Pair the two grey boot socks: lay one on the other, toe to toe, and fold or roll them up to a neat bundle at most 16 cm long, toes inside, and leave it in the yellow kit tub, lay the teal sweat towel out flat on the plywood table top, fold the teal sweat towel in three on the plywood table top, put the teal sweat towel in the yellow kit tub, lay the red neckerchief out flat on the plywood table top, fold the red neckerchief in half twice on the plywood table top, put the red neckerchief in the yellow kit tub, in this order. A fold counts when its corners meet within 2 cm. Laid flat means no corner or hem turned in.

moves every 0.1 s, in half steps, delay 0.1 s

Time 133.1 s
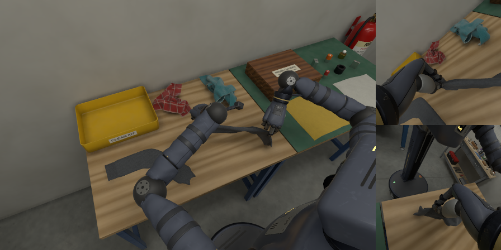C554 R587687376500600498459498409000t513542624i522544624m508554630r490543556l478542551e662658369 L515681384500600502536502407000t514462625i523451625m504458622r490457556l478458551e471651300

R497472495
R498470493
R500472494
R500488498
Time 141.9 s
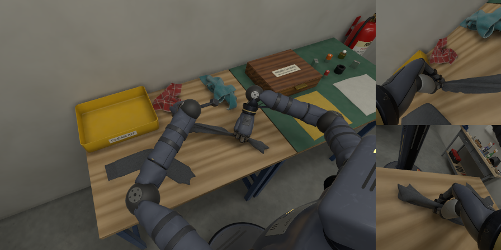C554 R563712382499600498464498407000t515537625i524549625m506549626r490541563l479539557e638671374 L495685391500600502536502407000t514461625i523451625m504458622r490457556l478458551e467651296

Rl501501498
Rr500500497l500501498
Rl500500498
Rr500501497l500500498
Rl500501498
Rr499501498
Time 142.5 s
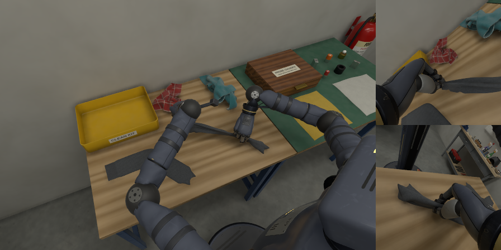C554 R563712382499600498464498407000t515537625i524549625m507549626r491541557l479540552e638671374 L495685391500600502536502407000t514461625i523451625m504458622r490457556l478458551e467651296

Rr499501499
Rl500501499
Rr500501499
Rr500501499
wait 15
R504500493499504498500 L508500494
R510502486497510495500 L520504485
R519502474496518493500 L536512474
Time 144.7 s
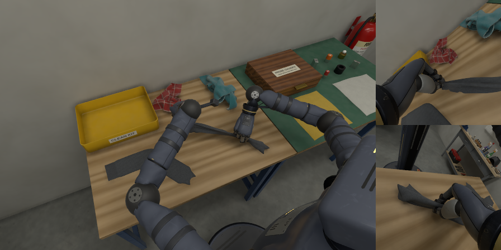C554 R563712381500600497462498407000t515537625i524549625m507549626r490543556l478542551e640671374 L496685390500600502536502407000t514461625i523451625m504458622r490457556l478458551e467652296

R525502465492526490500 L550516465
R529504460491530487500 L562520460e502512499
R531504458491532487500 L567520457
R535504461489532487500 L565520457
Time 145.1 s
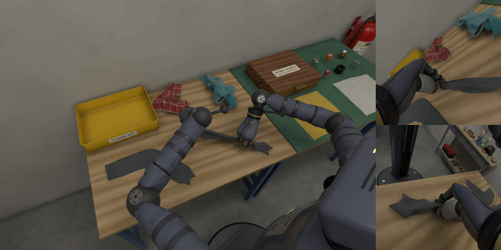C554 R569713373507599492445497416000t515537625i523549625m507549626r490543556l478542551e649670371 L507688383499600502536503407000t514461625i523451625m504458622r490457556l478458551e467655295

R537504466488532489500 L562518458
R538504471486530488500 L559516461
R542504473486530488500 L558514465
R541504477486530488500 L554514466
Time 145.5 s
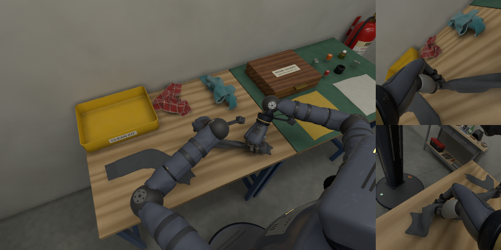C554 R577714366513597480427496432000t515537625i523549625m507549626r490543556l478542551e661666366 L520692374499600502536502407000t514461625i523451625m504458622r490457556l478458551e470659297

R540504481488528491500 L549512469e515506512
R531502485489520493500e534468486 L537510474
R519502490493514494500 L523506483
R507500496 L512502493
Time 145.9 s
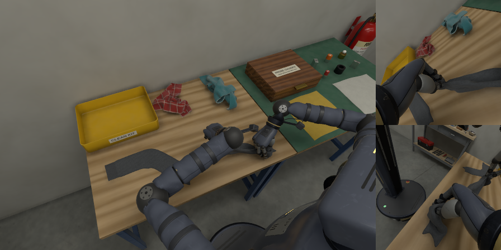C554 R585714362515594470416496446000t515537625i523549625m507549626r490543556l478542551e668660363 L530695368499600502536502407000t514461625i523451625m504458622r490457556l478458551e473660298

hold
hold
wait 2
R500500500
L500502502
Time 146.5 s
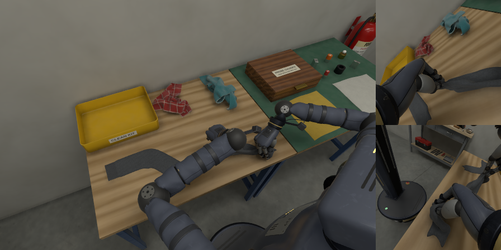C554 R585714361515594469415497448000t515537625i523549625m507549626r490543556l478542551e669659362 L530695368500600502536502407000t514461625i523451625m504458622r490457556l478458551e473660299

L499502504
hold
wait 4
R500500498 L500500498
R503500495 L503500497
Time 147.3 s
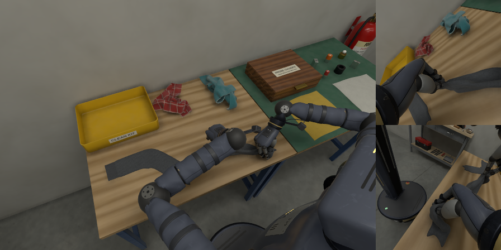C554 R585714361515594469415497448000t515537625i523549625m507549626r490543556l478542551e669659362 L530695369500600502536502407000t514461625i523451625m504458622r490457556l478458551e473660299

R508500494498502500500 L505500495
R508500492 L508500494
R508500492 L508500494
R509500490500502500500 L506502493
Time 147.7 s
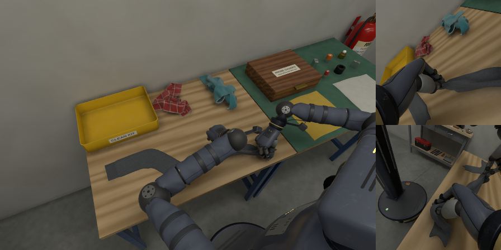C554 R587715360515594468414496448000t515537625i523549625m507549626r490543556l478542551e670658362 L532695368500600502536502407000t514461625i523451625m504458622r490457556l478458551e474661299

R509500490 L506502493
R509500490499502498500 L508500494
R509500490 L508500494
R509500490498502500500 L506500493
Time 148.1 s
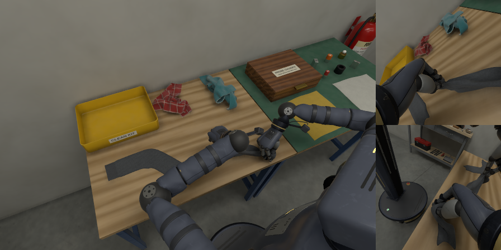C554 R589715359516593468414497449000t515537625i523549625m507549626r490543556l478542551e672656361 L533696367500600502536502407000t514461625i523451625m504458622r490457556l478458551e474661299

R509500490 L506500493
R509500488498502500500 L508500494
R510500486 L508502494
R510500486 L508500492
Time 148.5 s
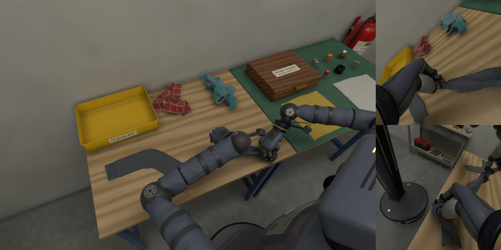C554 R590715357515593467413496450000t514537625i523549625m507549626r490543556l478542551e674654359 L534696366500600502536502407000t514461625i523451625m504458622r490457556l478458551e475662300

R510500486499502498500 L508500492
R510500486 L506500491
R510500484498502500500 L506500491
R511500482498502500500 L506500491
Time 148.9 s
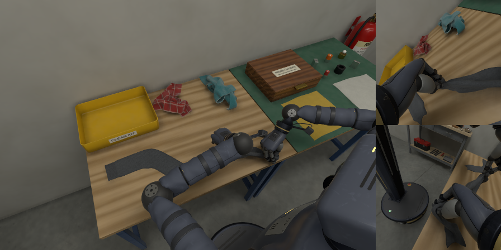C554 R592715356515593467413497451000t514537625i523548625m507549626r490543556l478542551e675652359 L536696364500600502536502407000t514461625i523451625m504458622r490457556l478458551e475662300

R511502480 L508500492
R511502480497502497500 L506498491
R512502478 L506498491
R512502476 L506498491
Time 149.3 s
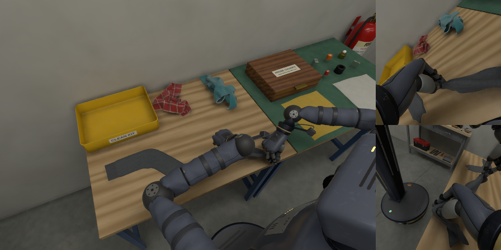C554 R593715355515593466412497452000t512537625i523547625m507549626r490543556l478542551e676651358 L537697363500600502536502407000t514461625i523451625m504458622r490457556l478458551e476663300

R513504474 L509500490
R513504474496502499500 L509500490
R513504474494502499500 L507498489
R512504476t508522492 L506498491
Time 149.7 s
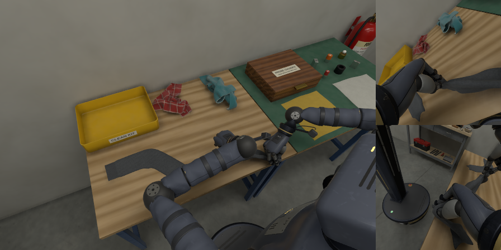C554 R594715352515593466412496452000t508537625i522543623m507551627r490543556l478542551e677649357 L538697362500600502536502407000t514461625i523451625m504458622r490457556l478458551e477663300

R510504478497500497500 L506500491
R510502478 L506500491
R512502478497502497500t513520494 L507500489
R512502478 L507500489
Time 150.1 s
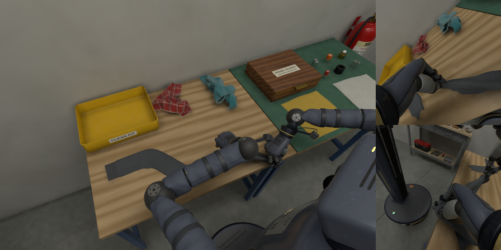C554 R596715350516592464412497452000t502540623i521541622m507552628r490543556l478542551e678648356 L539697361500600502536502407000t514461625i523451625m504458622r490457556l478458551e477664301

R510502478 L506500491
R510504478496500499500 L508498492
R510504476 L509498490
R510504476497500497500t517516496 L507500489
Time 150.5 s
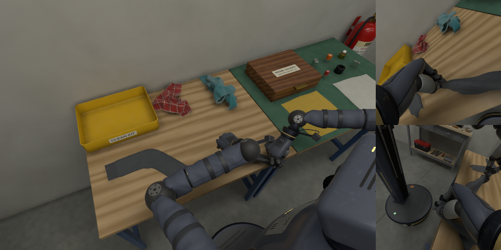C554 R597716348516592464412497452000t499543621i521540622m508552628r490543556l478542551e679647356 L541697359500600502536502407000t514461625i523451625m504458622r490457556l478458551e478664301

R510502478497500497500 L504500491
R510502478 L504500491
R509502480496500499500 L506500493
L503498495
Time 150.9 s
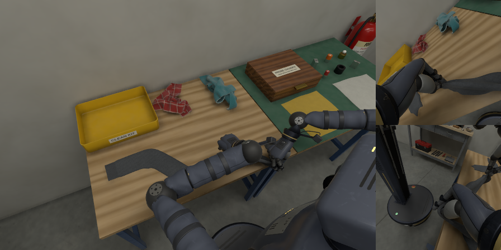C554 R598716346517591463412497452000t496545620i521540622m507550627r490543556l478542551e679646355 L542698358500600502536502407000t514461625i523451625m504458622r490457556l478458551e478665301

R506502485 L501498496
hold
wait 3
L501496494
hold
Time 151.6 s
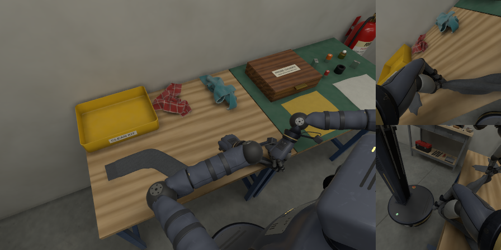C554 R598716346517591463412497452000t495546619i521540622m507550627r490543556l478542551e680645355 L542698358500600502536502407000t514461625i523451625m504458622r490457556l478458551e478665301

hold
hold
R496498499 L495496505e496490501
R484496513500498500500 L484492514
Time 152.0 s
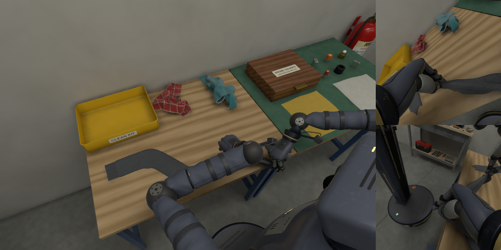C554 R598716346517591462412497452000t495546619i521540622m507550627r490543556l478542551e679646356 L542697358500600502536502407000t514461625i523451625m504458622r490457556l478458551e478664301

R469492533503496503500 L468488529
R456488553507494504500 L455486540
R447486561511490505500 L449484547
R443486560511488507500t519507501i501502501m498490495 L445482548
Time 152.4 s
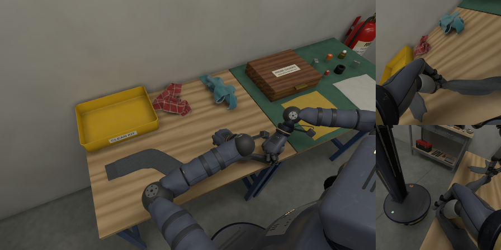C554 R589714356516593468415497448000t497547619i521540622m508550627r490543556l478542551e673656360 L533695366500600502536502407000t514461625i523451625m504458622r490457556l478458551e474661299

R446488550512482509500t519502502i502504502m498492496 L445482546e480478491
R450492541514476510500 L446482542
R452494535514472510500t518503502 L446482540
R452494533514472512500 L445484540
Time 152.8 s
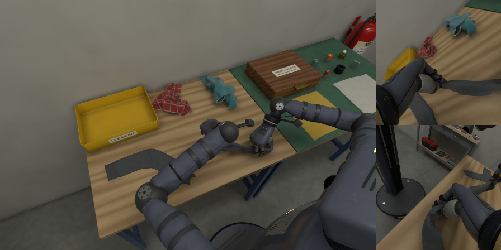C554 R578712366514597479425496434000t498546620i523544623m507551628r490543556l478542551e660665366 L522691375500600502536502407000t514461625i523451625m504458622r490457556l478458551e471657298

R455492532513470514500r500500501 L445484538
R457492532511470513500l500500501 L447484536
R461492533511472513500 L448484534
R462492536511472513500 L448486532
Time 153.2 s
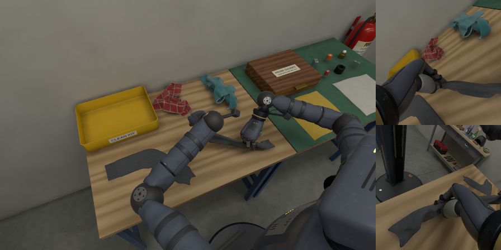C554 R569711373507599489441496419000t499546620i523544623m507552629r490543557l478542552e648670371 L510688383500600502536502407000t514461625i523451625m504458622r490457556l478458551e469654297

R464490534509472513500 L451488531e492482498
R467492531509474513500 L453488529
R476494523508480510500 L464490522
R482496514504488507500 L478494513
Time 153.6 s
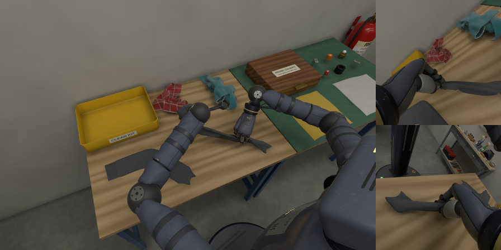C554 R562709380500600496457496410000t501545622i523545624m508553629r490543557l478542552e639671374 L501685389500600502536502407000t514461625i523451625m504458622r490457556l478458551e468652297

R490496508501494502500t515507499i499498499m498488493r500500499 L490496506
Rt513510498i499497499m498487493l500500499
Rt511513496i498496498m497486492 L498500500
Rt510515496i498495498m497485492
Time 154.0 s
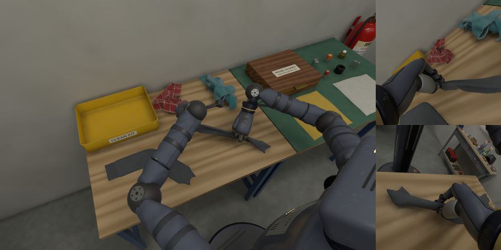C554 R561709381499600496460496408000t506542623i523545624m508554629r490543556l478542551e637671375 L499685390500600502536502407000t514461625i523451625m504458622r490457556l478458551e468651297

Rt511517494i498494497m497484491
hold
L498502501
Rt510517494r500501500
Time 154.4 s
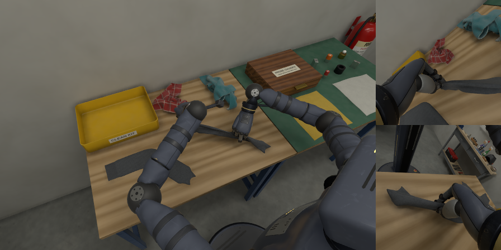C554 R561709381499600497460496409000t507542623i524544623m507554629r490542556l478542551e637671375 L499685390500600502536502407000t514461625i523451625m504458622r490457556l478458551e468651297

hold
L498500500
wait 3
Rt509511496i499500500m498489493r500499501l501500501
Rt508492501i502516504m500509499r500498503l501498503
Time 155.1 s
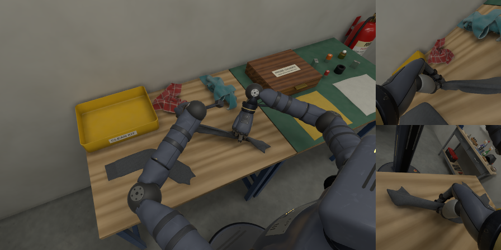C554 R561709381499600497460496409000t507542623i524545624m507555629r490543556l478542551e637671375 L499685390500600502536502407000t514461625i523451625m504458622r490457556l478458551e468651297

Rt508472502i502533503m500524498r500499505l501497505
Rt505467501i500535500m500531497r500498508l500499504
Rt501474500i499522499l500500503
Ri498512498r500499504
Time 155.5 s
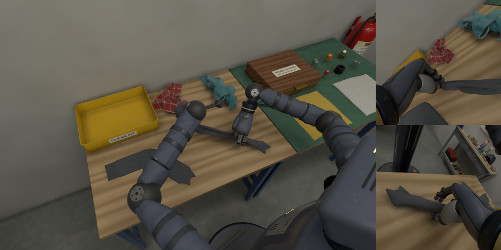C554 R560709381499600497460496409056t515511625i525581626m507584626r490540564l478539556e637671375 L499685390500600502536502407000t514461625i523451625m504458622r490457556l478458551e468651297

Rt500496500l500500502
hold
Ri500501500l500500502
hold
Rl501500501
hold
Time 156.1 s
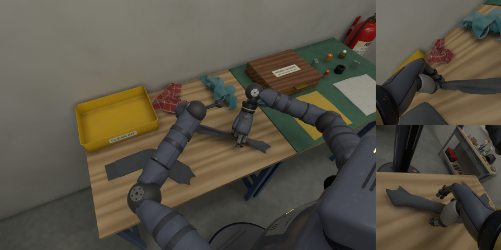C554 R560709381499600497460496409064t515507625i524586625m507587625r490540566l479539559e637671375 L499685390500600502536502407000t514461625i523451625m504458622r490457556l478458551e468651297

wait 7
R500486502
R502468507
R506448516e503474511 L500498500
R510436527500502502500t500502499i500495500m500496500 L501494502
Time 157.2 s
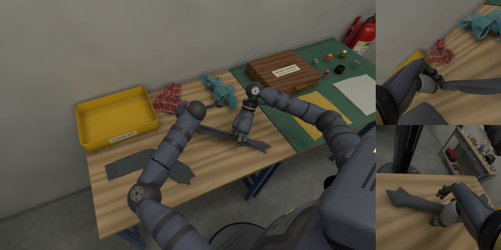C554 R561704382499600496460496409064t515507625i524586625m507587625r490540566l479539559e637668376 L499685390500600502536502407000t514461625i523451625m504458622r490457556l478458551e468652297

R519444546495508503500t500510499i500488500m500488500 L509486506
R527462565491512504500t500511500i500488500m500488500 L514478510
R533482581488516505500t500512500i500488500m500488500 L519472513
R536494586488516507500t500510500i500488500m500488500 L525468515500502500500
